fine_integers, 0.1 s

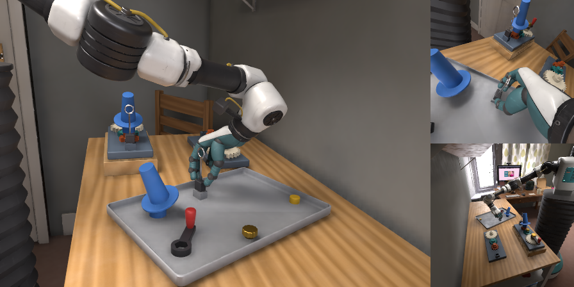R 258 -544 51, -27 15 -95, 49 87 0, 26, tips 15 28 123, 23 69 125, 6 69 124, -10 40 65, -22 39 59. Base. Camera -398 -826 354, 89 35 -29, 37 -93 4
25794,-54450,5082,-7124,-27490,-1164,2567,1518,2846,12314,2333,6924,12469,611,6901,12437,-976,4010,6495,-2168,3935,5870,0,0,0

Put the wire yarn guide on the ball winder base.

25492,-54239,4336,-7034,-27496,-1036,3481,1452,2200,12393,2326,7194,12482,608,7180,12508,-978,4016,6582,-2155,3940,5954,1,6,1
